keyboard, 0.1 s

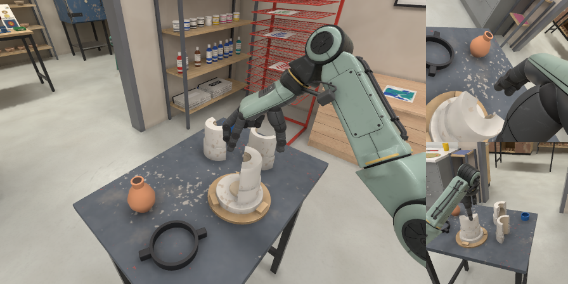R 111 344 466, 4 100 1, -99 4 17, 106, tips 19 -6 148, 31 118 151, 8 122 150, -14 48 80. Base. Camera 1364, 0 59 81, 100 -1 0

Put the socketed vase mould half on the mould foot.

> a6 w13 q3 x18 thumb 0 3 0 index 0 -2 0 middle 0 -4 0
